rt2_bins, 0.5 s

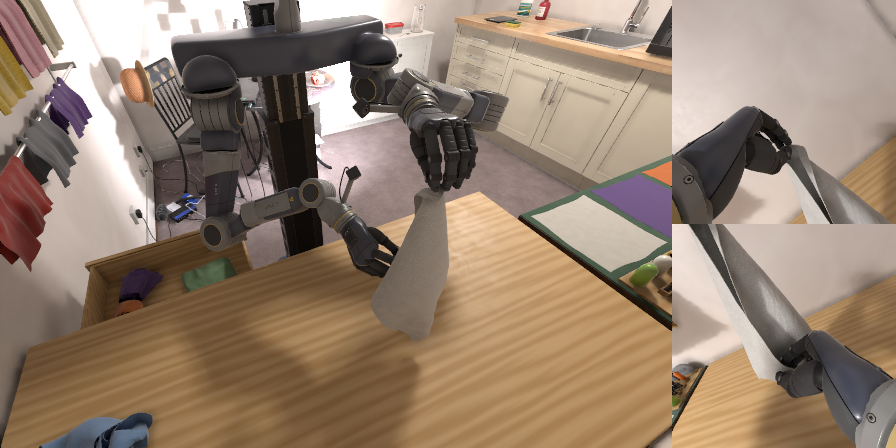R 525 58 947, 42 78 -47, 89 -46 4, 0, tips 15 42 122, 20 55 125, 4 55 124, -12 52 121, -27 54 109. L 577 52 1172, 71 -23 -67, -64 20 -74, 0, tips 15 -44 121, 20 -58 124, 4 -59 124, -13 -56 122, -27 -58 110. Base. Camera 879 -232 1449, -69 27 -67, 39 92 -3

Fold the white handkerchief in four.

0 125 108 141 92 126 140 255 128 128 128 128 128 128 128 128 128 128 128 128 128 128 128 125 142 121 129 135 141 253 128 128 128 128 128 128 128 128 128 128 128 128 128 128 128 128 128 128
